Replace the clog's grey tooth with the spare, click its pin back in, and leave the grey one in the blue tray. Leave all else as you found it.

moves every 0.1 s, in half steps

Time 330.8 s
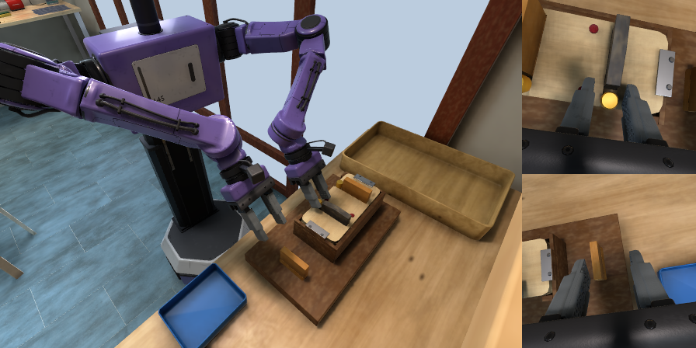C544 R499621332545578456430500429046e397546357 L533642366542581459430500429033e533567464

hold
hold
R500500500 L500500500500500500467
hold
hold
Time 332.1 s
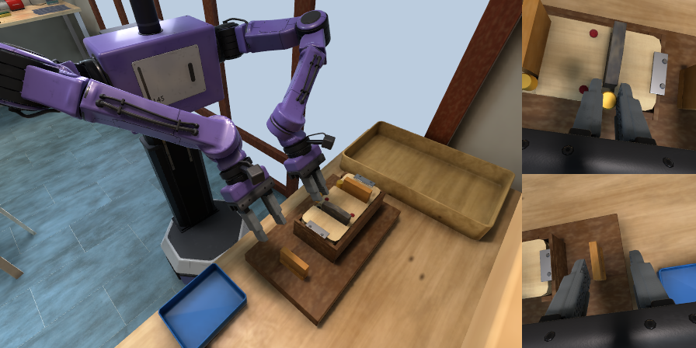C544 R499622331545578456430500429046e397546357 L533637367542581458430500429019e534564466

R522500524 L550422565
R544502548500500502500 L582446584
R566502569 L601468594
R584504587 L611482599
R593504597502500502500 L613488599
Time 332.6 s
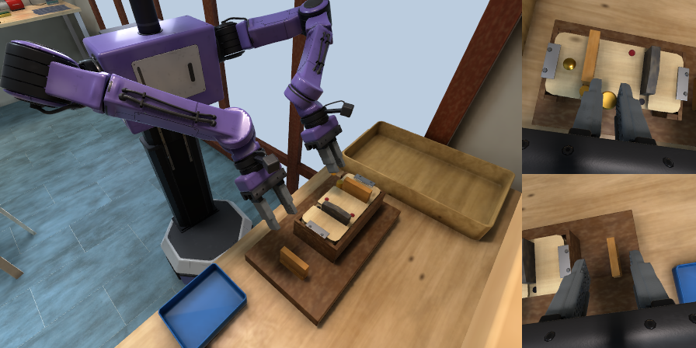C544 R507622340544578456430500429046e406547361 L546624382542581458430500429019e538560485

R597504602 L607488595
R598504604 L600490588
R595504602502500500500 L581490572
R589504595 L563494556
R573504579502500500500 L539496536
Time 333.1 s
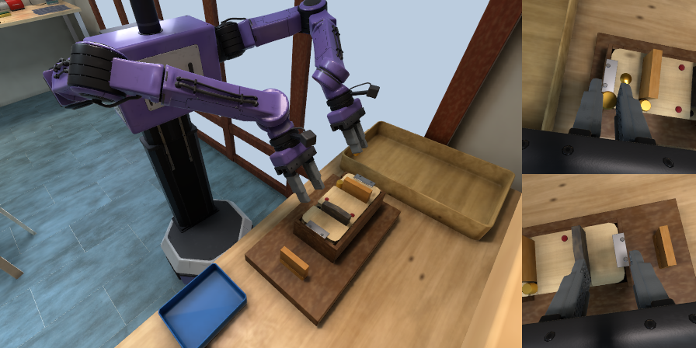C544 R524623357543579457430499429046e423552373 L563622397542581458430500429019e538564504

R555504560
R533502535
L500498500
hold
hold
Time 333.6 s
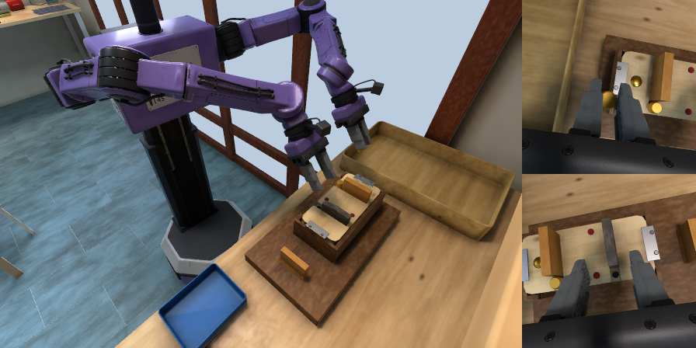C544 R533623367543580457430500429046e429556379 L566622400542581459430500429019e538565506

hold
hold
R502510498
R507522493500500500496
R511542487
R518560484500500500495
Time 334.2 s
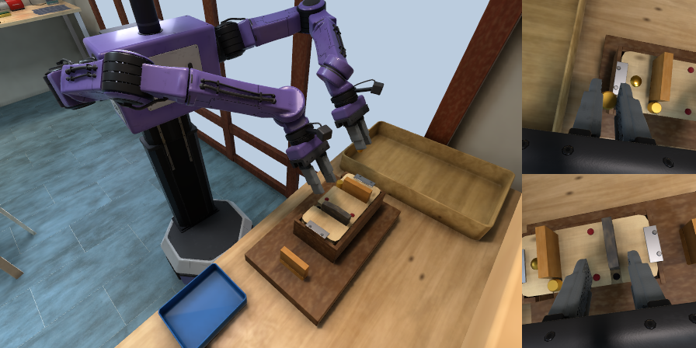C544 R534627366543580458430500429038e430558380 L566622400542581459430500429019e538565506

R520572480
R518578480
R515568485
R509554489500500500490
R505536494
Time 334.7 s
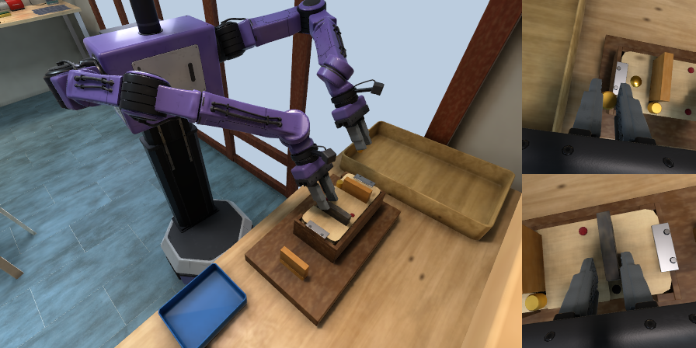C544 R537639363543580458430500429029e434568381 L566622400542581459430500429019e538564506

R502522498
hold
R500504500
hold
R498500500500500500472
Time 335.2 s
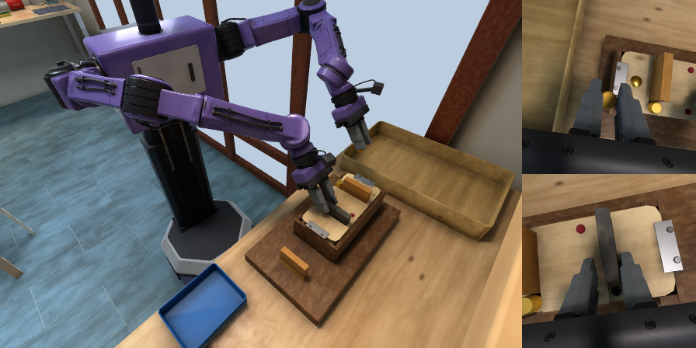C544 R537642362543580458430500429029e435571382 L566622400542581459430500429019e538565506

hold
hold
hold
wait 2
R489498513e498480500
R475498526
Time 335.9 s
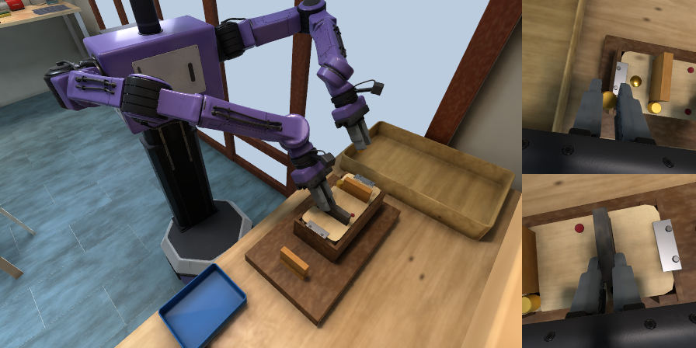C544 R537642363543580457430500429015e434570382 L566622400542581459430500429019e538565506

R455498546
R438498562
R427500573
R422500579
R420498579
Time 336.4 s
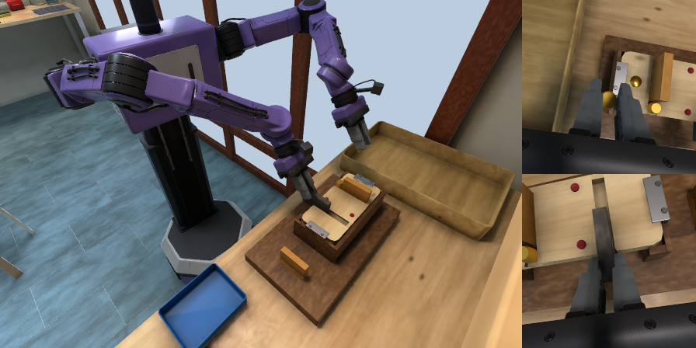C544 R525642374543580457430500429015e431559379 L566622400542581459430500429019e538565506

R417492570
R412468538
R406444495
R402430452500500500500
R399430422e397428446
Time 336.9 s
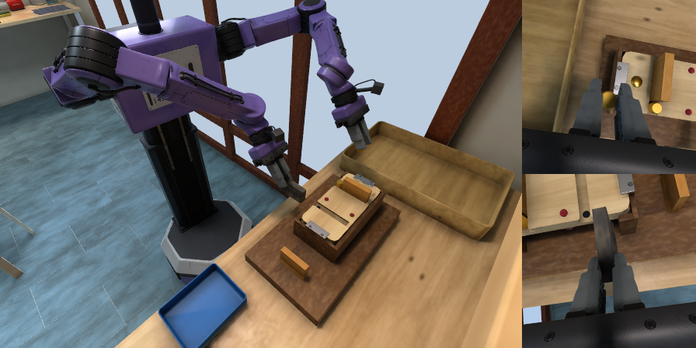C544 R508634377543579458430500428015e421546375 L566622400542581459430500429019e538565506

R399448404
R398470392
R398494388
R399512384
R399522382
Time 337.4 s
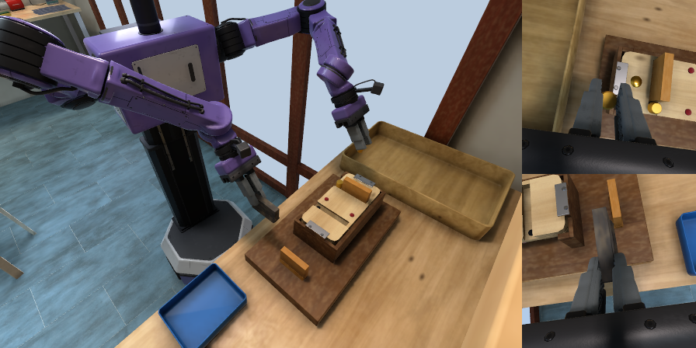C544 R492630359543580458430500428015e401539363 L566622400542581459430500429019e538565506

R401528382e402508454
R401530382
R401530384
R401530384
R403530384
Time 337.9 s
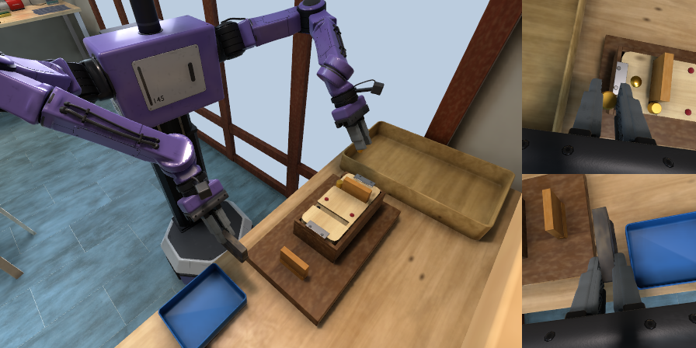C544 R473635336543580458430500429015e382542355 L566622400542581459430500429019e538564506

R407530386
R412528393
R426524412
R444516434
R466510460
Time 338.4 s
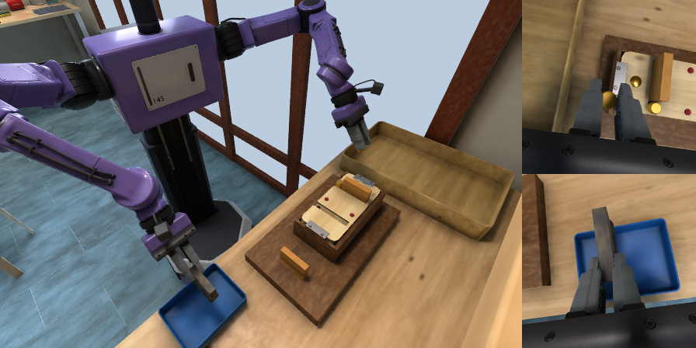C544 R457640317543580458430500429015e367547352 L566622400542581459430500429019e538564506

R482504480
hold
hold
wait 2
R498512500
R496528502
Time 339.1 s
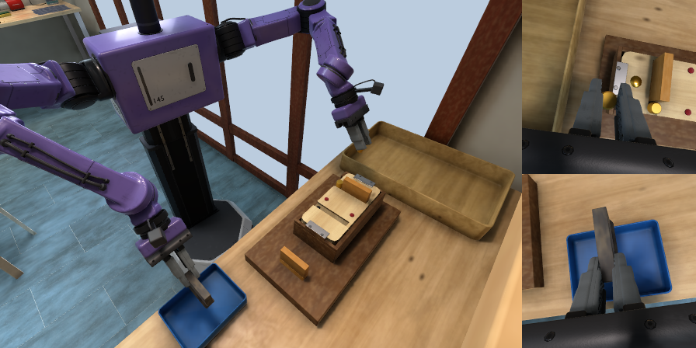C544 R455641314543580458430500429015e365547351 L566622400542581459430500429019e538564506

R494554501
R492574501
R494592501
R496598502
R498586500
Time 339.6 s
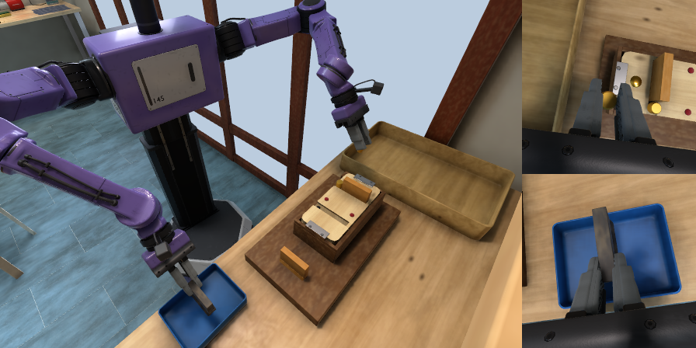C544 R454655314543580458430500429015e368556348 L566622400542581459430500429019e538564506

R498570502
R498550500
R498536502
R498522500
R500512502
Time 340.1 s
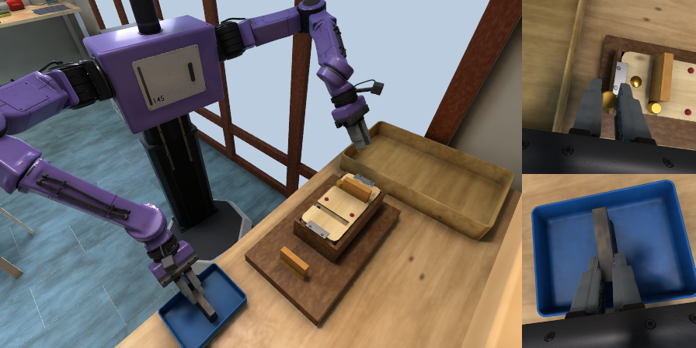C544 R454665315543580458430500429015e370564346 L566622400542581459430500429019e538564506

hold
hold
hold
R500502500500500500521
hold
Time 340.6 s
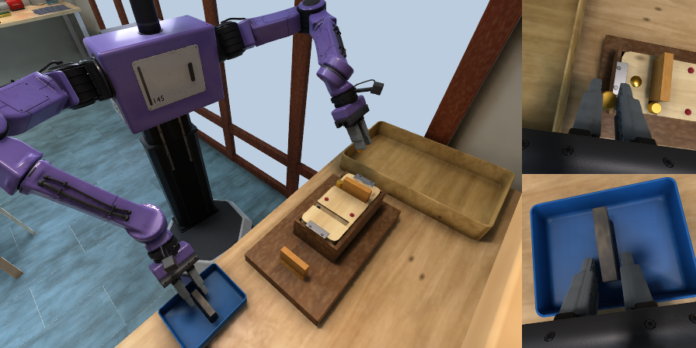C544 R454666315543580457430500429036e369564346 L566622400542581459430500429019e538564506

hold
hold
R498490502
R496476504e497476506
R493450507500500500505e489456511
R495418514e480436518
